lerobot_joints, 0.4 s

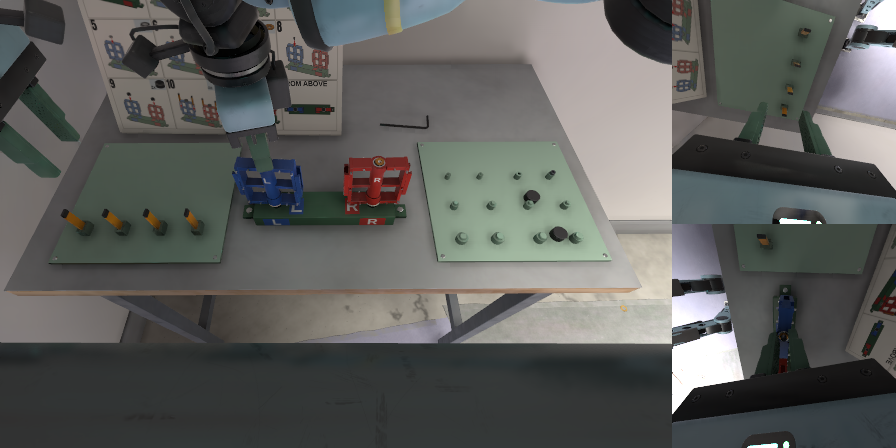R joints 137 -4 -104 79 -68 79 -27, 469 95 131, -1 0 -100, 97 26 -1, 14. L joints 130 64 -89 115 -81 99 -39, 448 324 165, 0 1 -100, -100 0 0, 45. Torso joints 384. Base. Head 0 60. Camera 189 0 443, 50 0 -87, 0 -100 0
{"right_j1.pos": 137.2, "right_j2.pos": -4.3, "right_j3.pos": -104.2, "right_j4.pos": 78.5, "right_j5.pos": -67.6, "right_j6.pos": 79.1, "right_j7.pos": -26.7, "right_grip.pos": 13, "left_j1.pos": 130.1, "left_j2.pos": 64.4, "left_j3.pos": -88.7, "left_j4.pos": 114.9, "left_j5.pos": -80.9, "left_j6.pos": 99.1, "left_j7.pos": -38.6, "left_grip.pos": 41, "t1.pos": 383.8, "forward.pos": 0.0, "left.pos": 0.0, "turn_left.pos": 0.0, "pan.pos": 0.1, "tilt.pos": 60.1}

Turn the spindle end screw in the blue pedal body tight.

{"right_j1.pos": 133.8, "right_j2.pos": -3.6, "right_j3.pos": -99.8, "right_j4.pos": 78.6, "right_j5.pos": -72.3, "right_j6.pos": 82.9, "right_j7.pos": -75.5, "right_grip.pos": 13, "left_j1.pos": 130.2, "left_j2.pos": 64.4, "left_j3.pos": -88.6, "left_j4.pos": 114.9, "left_j5.pos": -80.9, "left_j6.pos": 99.2, "left_j7.pos": -38.6, "left_grip.pos": 41, "t1.pos": 383.5, "forward.pos": 0.0, "left.pos": 0.0, "turn_left.pos": 0.0, "pan.pos": 0.2, "tilt.pos": 60.0}
